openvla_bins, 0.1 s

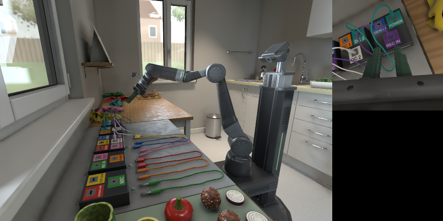R -231 -59 997, -66 75 -3, -5 0 100, 21. Base. Camera 1103, -2 -97 -25

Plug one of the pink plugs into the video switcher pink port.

140 126 122 106 149 125 48 128 128 128
